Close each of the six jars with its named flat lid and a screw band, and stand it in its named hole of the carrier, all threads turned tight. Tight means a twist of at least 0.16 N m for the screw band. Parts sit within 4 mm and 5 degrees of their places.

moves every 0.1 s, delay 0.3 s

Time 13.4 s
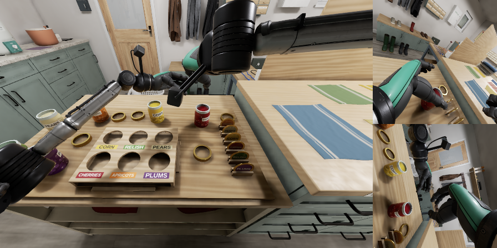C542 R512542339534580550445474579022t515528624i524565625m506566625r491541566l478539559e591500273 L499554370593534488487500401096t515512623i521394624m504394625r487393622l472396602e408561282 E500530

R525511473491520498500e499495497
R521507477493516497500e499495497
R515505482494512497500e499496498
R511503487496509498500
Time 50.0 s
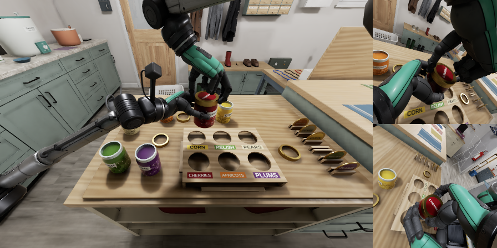C542 R513547332502600499597498474066t515508624i523588625m506588626r490543555l478542551e545490279 L513556331592539497498499400065t515491624i521411625m504411625r487413621l472417609e396566271 E500530

hold
R500499499500500500500 L500499499500500500500t503462491i499523498m501513498r500506500
Rt507529496i499486500m499486498 L499499499t501484499i499510500m500505500r500502500
Rt507533494i499484499m500484497 L498499499t500501500i500499500m500499500r500499500
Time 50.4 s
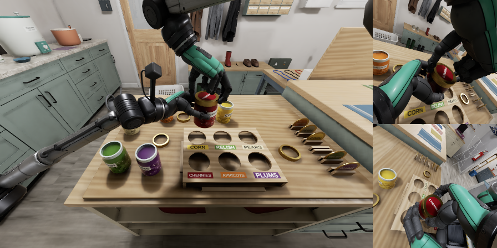C542 R513547332502600499597498474066t515508624i523588625m506588626r490543555l478542551e546490279 L513556331592539497498499400065t515491624i521411625m504411625r487413621l472417609e397566271 E500530

Rt506535494i499483499m500483497 L497499499t500501500i500499500m500499500l500499500
L492499499t500501500i500499500m500498500r500498500l500497500
Rt503534494 L485500500t500502500i500499500m500498500r500497500
Rt502535493 L474500500t500504500i500497500m500496500r500495500l500495500
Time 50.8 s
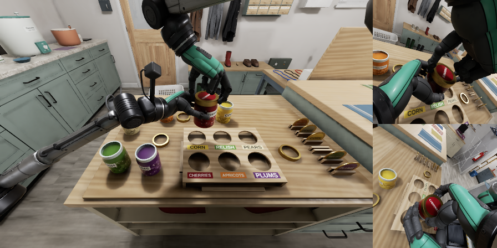C542 R513547332502600499597498475065t516508624i523588626m505588625r490543555l478542551e546490279 L513556331592539497497498400067t515492624i521410625m504410626r487412622l472417609e396566271 E500530

L465500500t500511500i500491500m500491500r500491500l501493499
R499499496500496500500t499534493 L461499500t500514500i500487500m500486500r500487500l500490497
R499499493500491500500 L463499500t500515499i500490499r500490500l500487494
R498499489500484500500 L474500499500497499500t500510498i500495499r500493500
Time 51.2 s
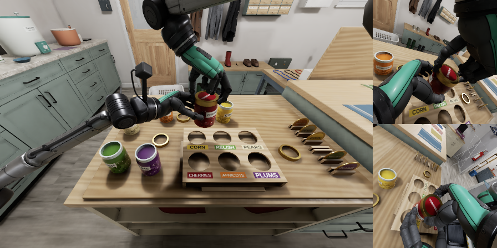C542 R513547332502600499597498474065t520508625i523588626m505587625r490543555l478542551e545490279 L506556331592539497498499400072t515495624i521408625m504407626r487409622l472413609e391564267 E500530

R497499485500478500500t499534493 L486501498501494499500r500495500l499492496
R496499481500472501500 L491502497501491498500t500502500
R496500478500468501500t498534494e523483484 L490503497501489497500l500498499e494503486
R495500476500466501500e524484483 L490502497501489497500
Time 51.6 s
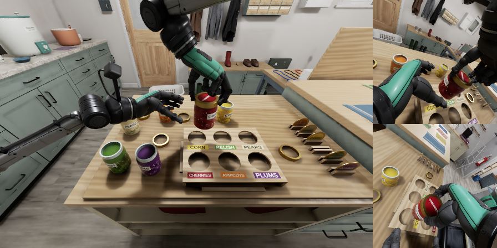C542 R513548330502600499599498486065t518509624i523588625m505587625r490543555l478542551e548488278 L492556332592539499499499400096t515511623i521395624m504394626r487397622l472399604e382558258 E500530

R494500475500465500500 L493501497501492498500
R495500476500465500500 L496501498500495499500
R495500478500466500500
R496500480500470501500
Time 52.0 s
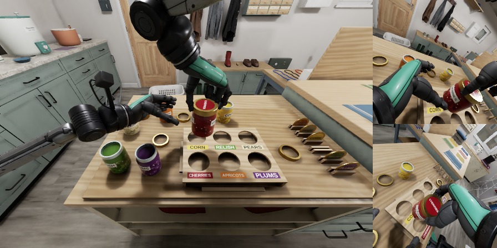C542 R511549321501600499596499530065t516509624i523588625m505588625r490543555l478542551e557482272 L488557331593535512513500401096t515513623i521394624m504394626r487393622l472396602e379560252 E500530

R496500483500475501500e527507499 L501499500
R498500487500482500500e521509502
R499500492500488500500
R499499496500493500500
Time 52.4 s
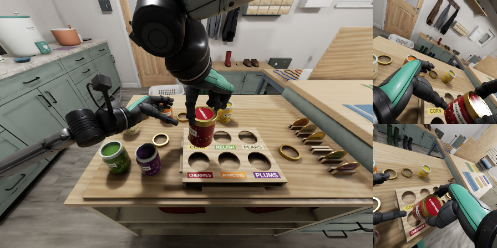C542 R508549312501600500571500571065t515508624i523588625m506588625r490543555l478542551e568480267 L487558331592535517518500402096t515513623i521394624m504394626r487393622l472395602e379561251 E500530

hold
hold
hold
hold
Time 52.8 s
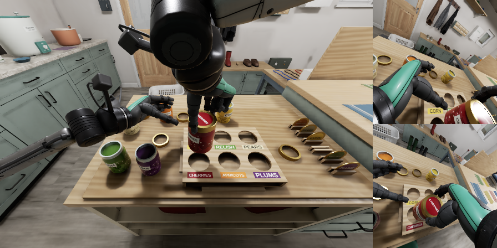C542 R508550308500600500555500584065t514508624i523588625m506588625r490543555l478542551e575482267 L487557331592535516518500402096t515513623i521394624m504394626r487393622l472395602e379561251 E500530

R501505499
R501514498
R501525496501500500500
R501533496
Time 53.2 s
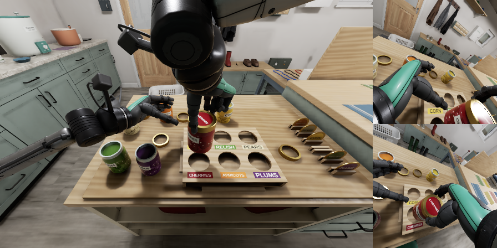C542 R508550308500600500555500584065t514508624i523588625m506588625r490543555l478542551e575482267 L487557331592535516518500402096t515513623i521394624m504394626r487393622l472395602e379561251 E500530

R501536497e493506510
R501533499
R500526499
R500520499
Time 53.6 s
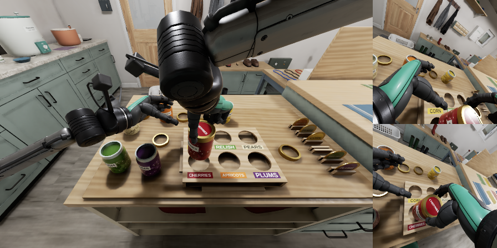C542 R508560307500600501555499584065t514508624i523588625m506588625r490543555l478542551e574485270 L487557331592535516518500402096t515513623i521394624m504394626r487393622l472395602e379561251 E500530

R500517500501500500500
R500518500
R500517499
R500514499
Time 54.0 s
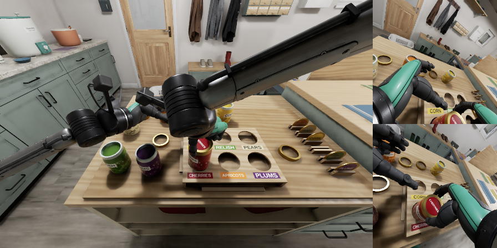C542 R508572307500600501555499584065t514508624i523588625m506588625r490543555l478542551e571488275 L487558331592535516518500402096t515513623i521394624m504394626r487393622l472395602e379561251 E500530

R500508500e496500501
hold
hold
hold
